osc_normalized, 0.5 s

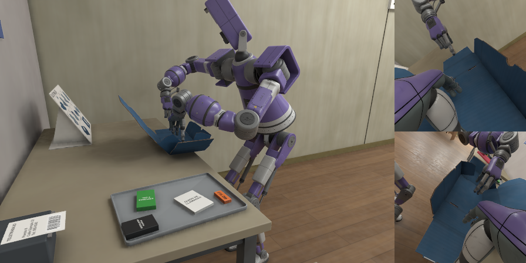R 329 -335 859, -1 -4 -100, 34 94 -4, 71, tips 15 -12 123, 16 105 124, 6 43 74, -10 40 66. L 428 -68 852, -1 0 -100, 17 99 0, 85, tips 15 3 124, 24 -97 125, 6 -97 125, -10 -41 66. Base. Camera 1020 979 1230, -53 -80 -29, -83 56 -1

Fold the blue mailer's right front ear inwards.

[-0.622, 0.034, -0.045, -0.006, 0.005, -0.003, -0.48, 0.000, 0.000, 0.000, 0.000, 0.000, 0.000, 0.000, 0.000, 0.000, 0.000, 0.000, 0.000, -0.007, -0.016, -0.236, 0.000, 0.000, 0.000, -0.77, 0.000, 0.000, 0.000, 0.000, 0.000, 0.000, 0.000, 0.000, 0.000, 0.000, 0.000, 0.000, 0.000, 0.000, 0.000]
